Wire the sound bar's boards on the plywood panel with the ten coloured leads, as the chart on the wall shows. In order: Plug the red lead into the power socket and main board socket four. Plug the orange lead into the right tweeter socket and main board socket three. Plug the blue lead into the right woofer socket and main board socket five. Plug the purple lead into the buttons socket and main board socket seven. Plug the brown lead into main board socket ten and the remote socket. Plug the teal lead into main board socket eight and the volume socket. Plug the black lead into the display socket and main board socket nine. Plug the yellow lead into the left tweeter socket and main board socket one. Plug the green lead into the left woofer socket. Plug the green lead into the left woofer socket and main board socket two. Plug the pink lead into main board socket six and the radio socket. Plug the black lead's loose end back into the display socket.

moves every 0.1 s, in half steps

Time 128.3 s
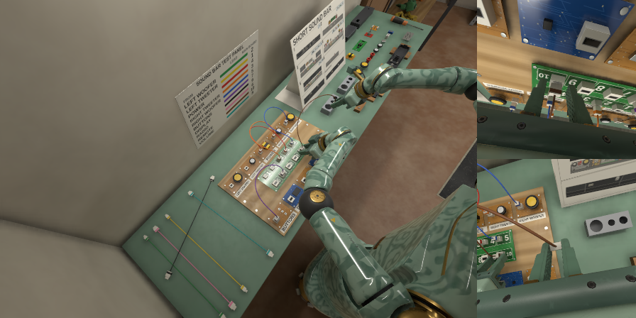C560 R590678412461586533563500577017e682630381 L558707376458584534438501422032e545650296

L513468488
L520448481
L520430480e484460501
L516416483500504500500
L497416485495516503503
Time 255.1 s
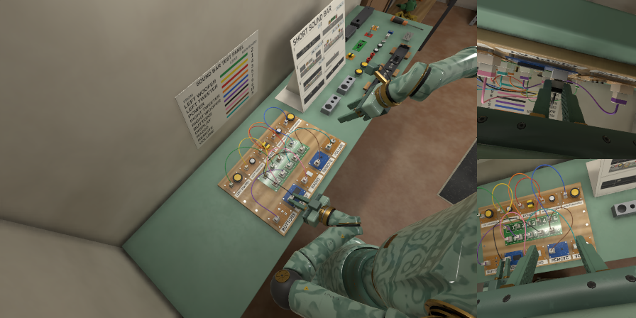C560 R580645372459585532562500578060e668607380 L539706321429539559437501423017e523668245

L496522501
hold
L496514501
L498508500
L498502500e495494503
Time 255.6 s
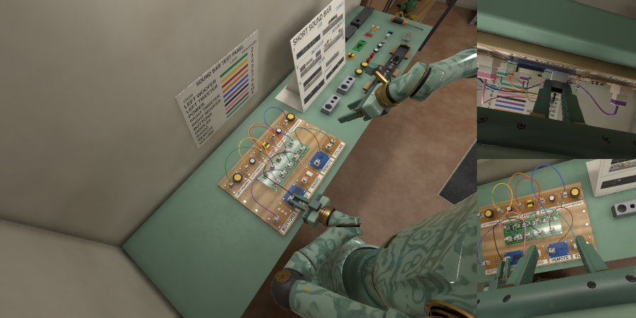C560 R580645372459585532563500578060e668608380 L539707321429539559437501423017e523669245

L500500500e495494503
Le497496504
hold
hold
L500500500500500500515
hold
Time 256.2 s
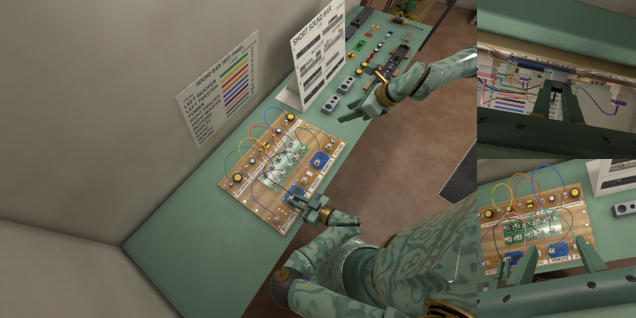C560 R580645372459585532563500578060e668607380 L539707321429540558437501423019e522668246

hold
hold
L500498498
L505494493
L515490487
L525478478496500497500
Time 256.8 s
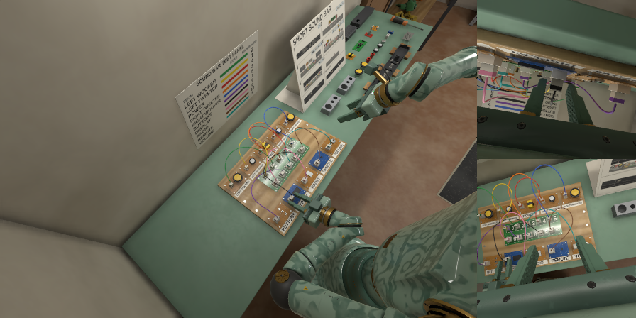C560 R579645372459586532563500578060e668607380 L540706320430541558437501423032e523669245

L528464473495500495528e516524471
L519442475490500488500
L508424479483500480500
L499414485480500476500e509512487
L492416488480500476500e523522498
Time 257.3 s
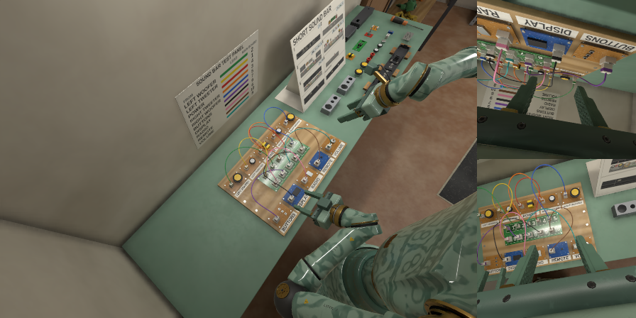C560 R580645372459586532562500578060e668607380 L544690314437556553436501423060e525673238

L493434493483500480500e533528507
L497458495488498487500e539528508
L498480498495498495500e527516507
hold
hold
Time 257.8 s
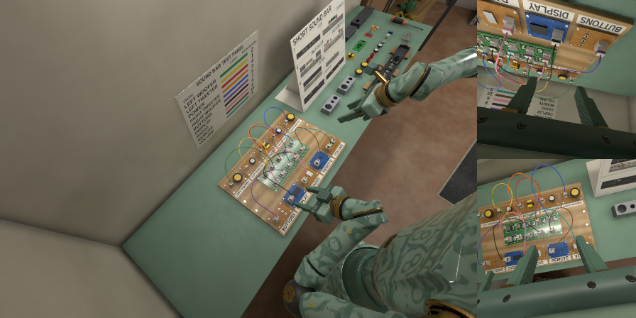C560 R580645372459586532563500578060e668608380 L543680313443567547437501423060e532678240

R500498500
hold
hold
L500498500
hold
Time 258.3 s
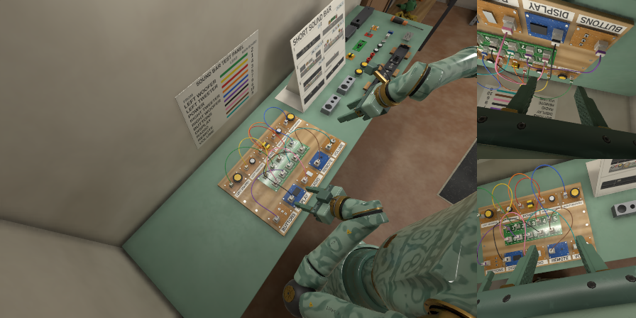C560 R580645372459586532563500578060e668607380 L543680313443567547437501422060e532678240

hold
hold
hold
hold
hold
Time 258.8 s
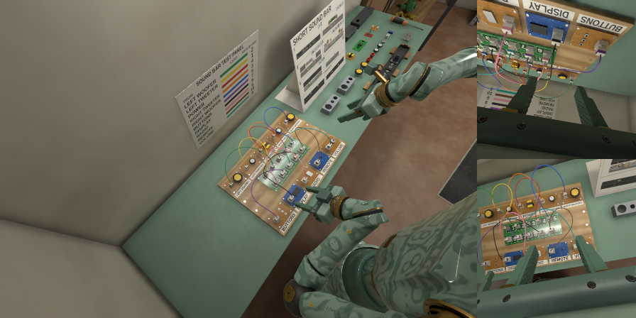C560 R580645372459586532563500578060e668607380 L543680313443567547437501422060e532678240

done
